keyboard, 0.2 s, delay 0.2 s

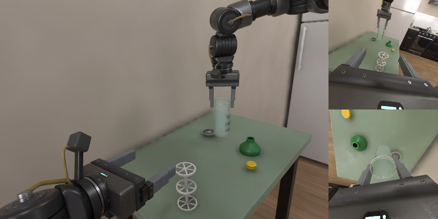R 191 274 726, 0 100 1, -96 0 29, 61. L -52 242 345, 58 17 80, 81 0 -58, 92. Camera 432, -3 36 93, 100 9 0

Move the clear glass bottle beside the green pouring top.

R> a11 f15 s33 x10
